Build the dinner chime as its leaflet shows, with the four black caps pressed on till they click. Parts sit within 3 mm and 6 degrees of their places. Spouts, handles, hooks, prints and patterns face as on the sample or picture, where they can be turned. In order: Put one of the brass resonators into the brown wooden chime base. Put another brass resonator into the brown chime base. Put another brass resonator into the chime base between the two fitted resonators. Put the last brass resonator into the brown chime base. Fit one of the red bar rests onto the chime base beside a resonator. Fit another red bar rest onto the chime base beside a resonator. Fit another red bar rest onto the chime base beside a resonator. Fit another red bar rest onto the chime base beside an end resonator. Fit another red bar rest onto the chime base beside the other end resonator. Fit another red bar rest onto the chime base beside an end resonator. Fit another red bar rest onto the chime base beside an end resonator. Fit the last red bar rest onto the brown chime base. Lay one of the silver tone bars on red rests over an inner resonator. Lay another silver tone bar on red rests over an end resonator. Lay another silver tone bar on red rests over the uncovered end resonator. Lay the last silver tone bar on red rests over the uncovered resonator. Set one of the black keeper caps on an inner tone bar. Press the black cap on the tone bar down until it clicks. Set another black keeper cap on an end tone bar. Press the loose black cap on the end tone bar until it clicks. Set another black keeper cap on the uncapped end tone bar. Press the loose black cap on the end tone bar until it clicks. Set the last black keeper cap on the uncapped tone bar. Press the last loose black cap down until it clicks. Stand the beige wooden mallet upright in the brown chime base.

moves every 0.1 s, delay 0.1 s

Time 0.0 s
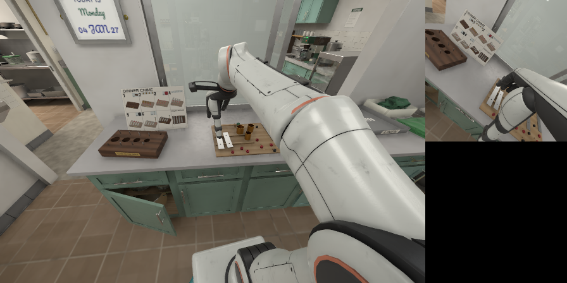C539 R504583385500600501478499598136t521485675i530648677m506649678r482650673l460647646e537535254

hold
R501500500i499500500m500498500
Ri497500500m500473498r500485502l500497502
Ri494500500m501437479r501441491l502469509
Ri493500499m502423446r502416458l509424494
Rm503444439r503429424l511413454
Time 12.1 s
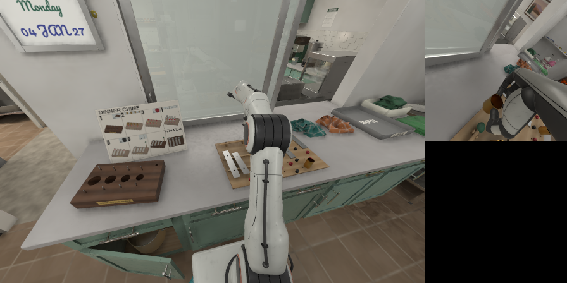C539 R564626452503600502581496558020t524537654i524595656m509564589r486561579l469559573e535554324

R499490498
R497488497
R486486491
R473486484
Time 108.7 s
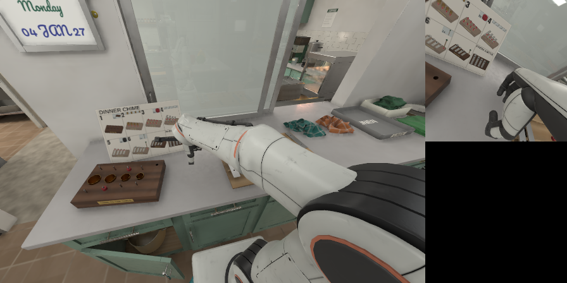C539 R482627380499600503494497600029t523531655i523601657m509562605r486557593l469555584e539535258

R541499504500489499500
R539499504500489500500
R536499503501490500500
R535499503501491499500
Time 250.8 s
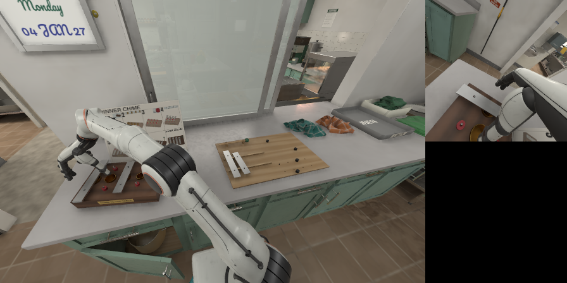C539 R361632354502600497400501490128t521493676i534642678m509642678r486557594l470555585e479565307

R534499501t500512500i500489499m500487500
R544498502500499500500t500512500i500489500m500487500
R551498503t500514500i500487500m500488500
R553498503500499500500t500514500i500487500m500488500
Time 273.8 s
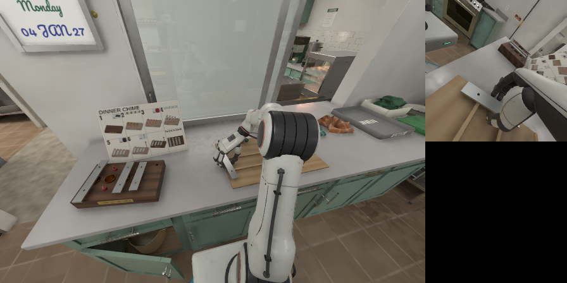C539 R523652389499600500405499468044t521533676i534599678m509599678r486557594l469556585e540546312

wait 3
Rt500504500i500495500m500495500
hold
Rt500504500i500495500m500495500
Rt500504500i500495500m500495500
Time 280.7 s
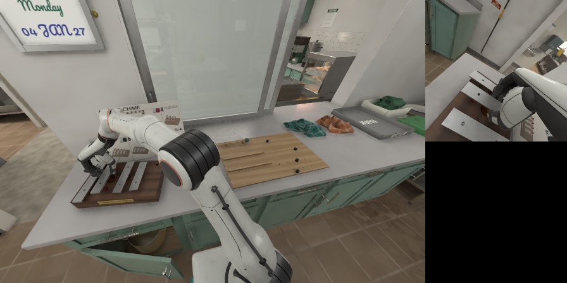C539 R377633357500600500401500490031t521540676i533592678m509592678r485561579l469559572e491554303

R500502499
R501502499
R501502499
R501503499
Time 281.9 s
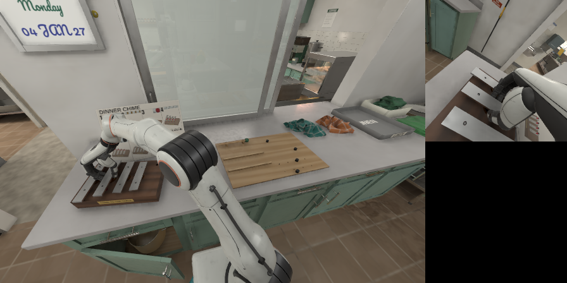C539 R377638357500600500401500490031t521540676i533592678m509592678r485561579l469559572e489555304

R501503499
R501502499
hold
hold
R501499499
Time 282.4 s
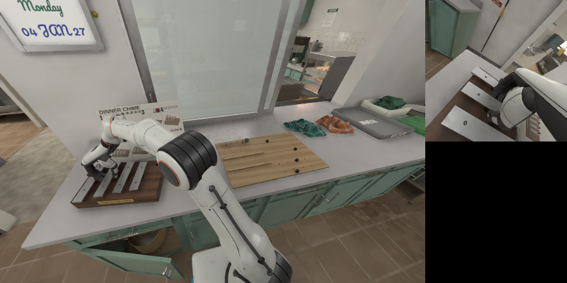C539 R377639357500600500401500490031t521539676i534592678m509592678r486561579l469559572e489555304

hold
R501499499
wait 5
Rt502527492i498488497m499487495
Rt501508498i500496499m500496499
R501500499500500500500t500499500i500501500m500501500l500500501
Rt500499500i500501500m500501500r501500500l499500500
R502500499t500499500i500502500m500502500
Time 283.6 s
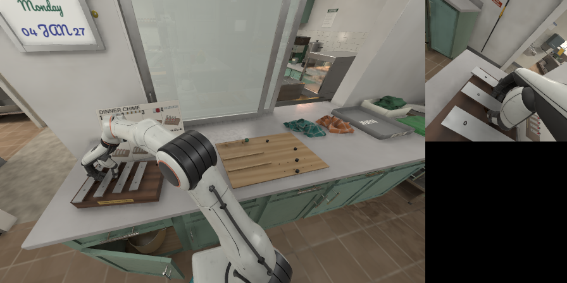C539 R377639357500600500400500490035t521537676i534593678m509593678r486561580l469559573e489555304

Rt500499500i500502500m500502500
Rt500494500i500507500m500506500r499499502l501500502
Rt500493500i500508500m500508500l502497507
Ri500505500m500508500r499497509l501498505
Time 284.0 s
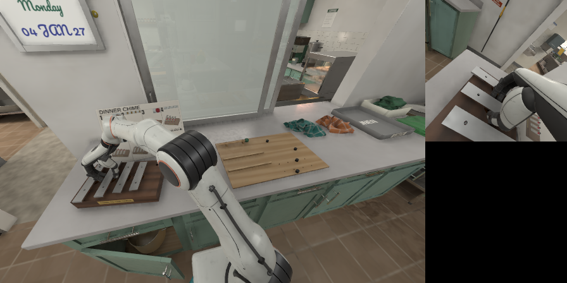C539 R377639357500600500401500490042t521534676i534598678m509596677r486560581l468559574e489555304

Rt500499500m500508500r500498505l501497507
Rm500506500l501499505
R501499499t500502500r500498505l502498504
R501497499m500504501l501500503
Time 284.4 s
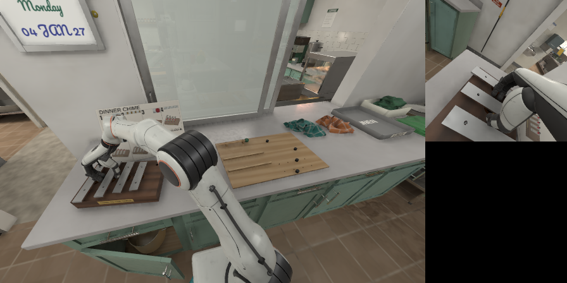C539 R377639357499600500401499490049t521531676i534601678m509601677r486558587l469556582e489555304

R500493499m500504502
R503487500m500502502r500500503
R511481503m500498500r500501502
R522478508m500496499r500501502
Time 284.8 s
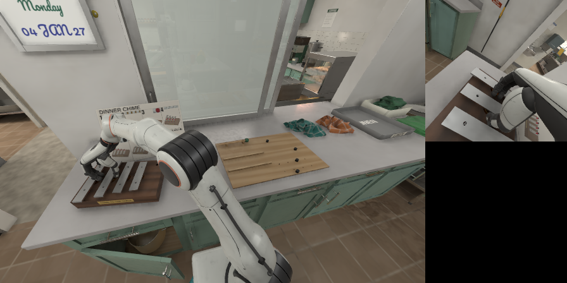C539 R378636357500600500401500490050t521532676i534601678m509605679r486556593l470556584e491553303

R535481513500502500500
R545485517500504500500m500498500
R549487518500505500500
R548488518500505499500
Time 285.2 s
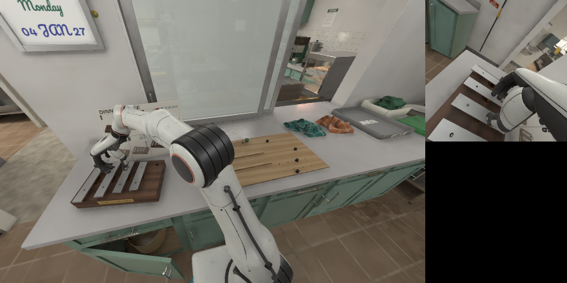C539 R393628364499600500400499494048t521532676i534601678m509601678r486557594l470556584e502546300

R549490518499506499500
R549490518499506499500
R549490518500506499500
R549491518500506498500
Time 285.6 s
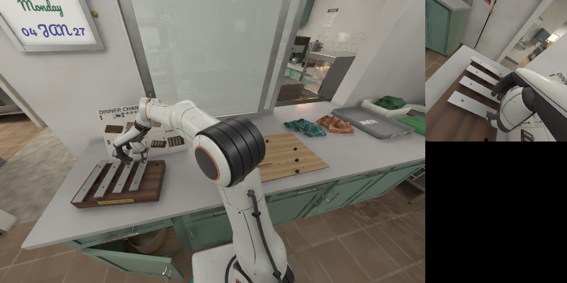C539 R414624372498600500400498503048t521532676i534601678m509601678r486557594l470556584e513541296

R549493518500506498500
R549494519500506499500
R549494518500506499500
R550495519500506499500
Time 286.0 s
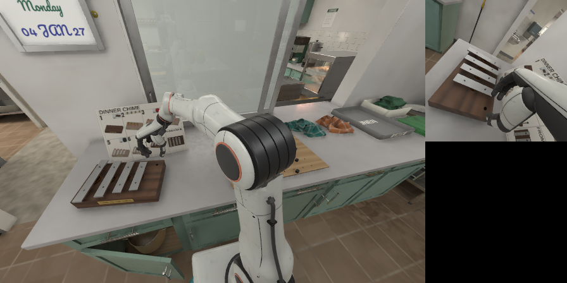C539 R435622380499600500401499512048t521532676i534601678m509601678r486557594l470556584e521539293

R550497519500506499500
R550498519500506499500
R550498519500507499500
R550499519500507498500
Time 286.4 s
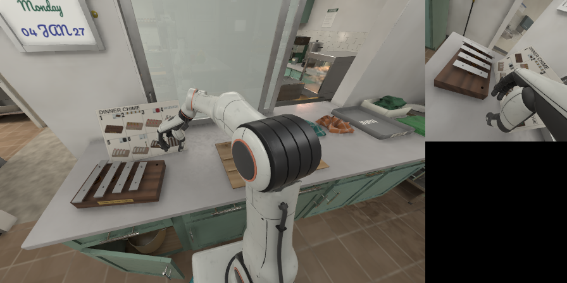C539 R457620389499600500402499522048t521532676i534601678m509601678r486557594l470556584e526538291

R549500518500506498500
R550500519500506499500
R550499519500506499500
R550499519500506499500
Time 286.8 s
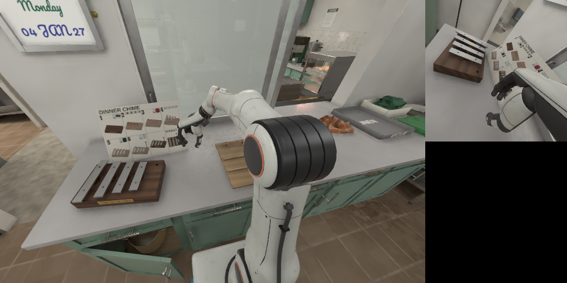C539 R478620397499600500405499531048t521532676i534601678m509601678r486557594l470556584e530538293

R551500519500506499500
R549500518500506499500
R549500519500506499500
R549499519500506499500
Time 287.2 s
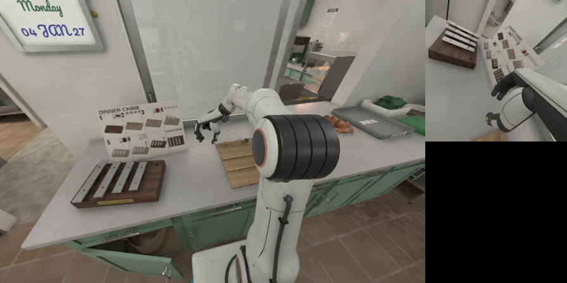C539 R499620406499600500408499540048t521532676i534601678m509601678r486557594l470556584e534539297

R549500519500506499500
R548500518500506499500
R549501518500507499500
R548503518500507499500
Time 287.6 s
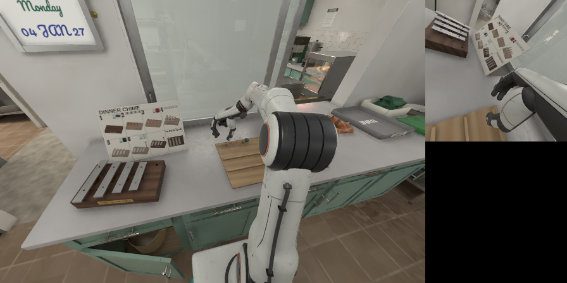C539 R521621414499600500413499548048t521532676i534601678m509601678r486557594l470556584e539542303

R547505518500506499500
R547506518501506499500
R548508517501506499500
R548510517501506499500
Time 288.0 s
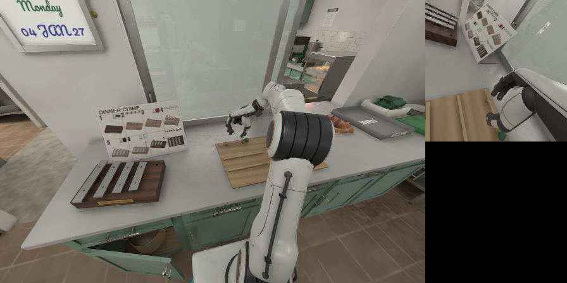C539 R542623423499600500418500557048t521532676i534601678m509601678r486557594l470556584e547546312

R546512517501506499500
R546514517501506499500
R546516517500506499500
R546517517500507499500
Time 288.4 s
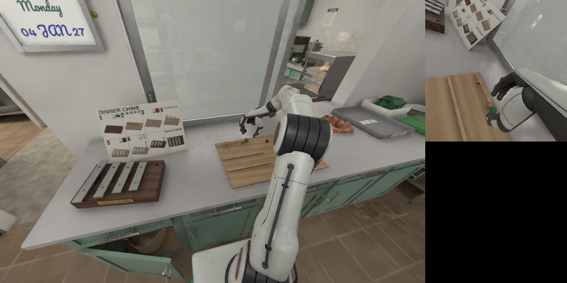C539 R563629431499600500423500564048t521532676i534601678m509601678r486557594l470556584e555555321

R544517517501507499500
R544517516501506499500
R543519516501504499500
R541520516
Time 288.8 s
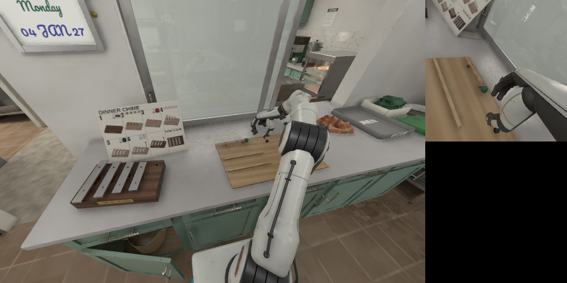C539 R583637439499600499430500571048t521532676i534601678m509601678r486557594l470556584e565567329

R531518512
R521516508
R510511504
R503506501
